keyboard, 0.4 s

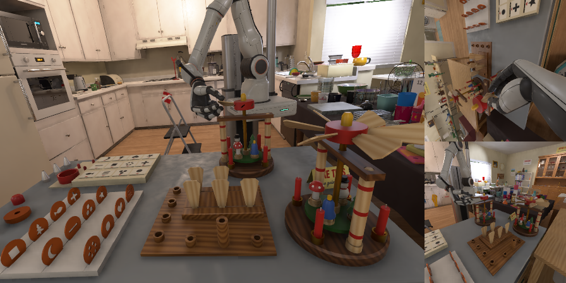R 11 147 793, 68 1 -73, -40 85 -35, 14, tips 21 46 177, 34 81 178, 9 82 178, -15 60 82, -32 59 74. Base. Camera 371, -3 35 94, 100 8 0

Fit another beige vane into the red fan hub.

> a29 r3 w24 q1 j1 z6 thumb 0 2 0 index 0 -1 0 ring 0 -5 6 little 1 -2 6
